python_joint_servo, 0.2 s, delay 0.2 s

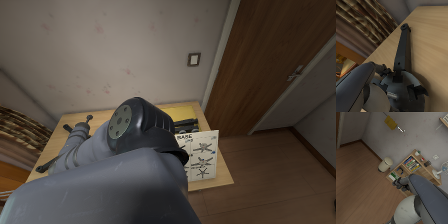R joints -3 124 18 121 101 -55 45, 462 -312 549, 0 0 -100, 100 0 0, 96, tips 15 -12 123, 21 106 124, 4 106 125, -13 107 122, -28 104 102. L joints -52 10 73 59 19 -53 82, -329 626 41, 0 0 -100, 93 -37 0, 82, tips 19 2 125, 23 -96 126, 5 -95 125, -10 -40 58, -22 -41 53. Torso joints 876. Base. Head 72 48. Camera 75 75 786, 21 63 -74, 95 -32 0
right.servo_j([-0.047, 2.162, 0.322, 2.119, 1.761, -0.966, 0.788])
right.gripper.move(0.096)
right.move_thumb(0.015, -0.012, 0.123)
right.move_index(0.021, 0.106, 0.124)
right.move_middle(0.004, 0.106, 0.125)
right.move_ring(-0.013, 0.107, 0.122)
right.move_little(-0.028, 0.104, 0.102)
left.servo_j([-0.910, 0.175, 1.276, 1.035, 0.332, -0.922, 1.431])
left.gripper.move(0.082)
left.move_thumb(0.019, 0.002, 0.125)
left.move_index(0.023, -0.096, 0.126)
left.move_middle(0.005, -0.095, 0.125)
left.move_ring(-0.010, -0.040, 0.058)
left.move_little(-0.022, -0.041, 0.053)
torso.move(0.876)
base.move(0.000, 0.000, 0.000)
head.move(1.250, 0.838)

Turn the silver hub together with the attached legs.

right.servo_j([-0.049, 2.164, 0.324, 2.120, 1.761, -0.966, 0.790])
left.servo_j([-1.046, 0.144, 1.103, 1.027, 0.652, -0.487, 0.936])
left.gripper.move(0.067)
left.move_thumb(0.012, -0.034, 0.123)
left.move_index(0.023, -0.077, 0.127)
left.move_middle(0.007, -0.078, 0.124)
left.move_ring(-0.010, -0.041, 0.056)
left.move_little(-0.021, -0.041, 0.052)
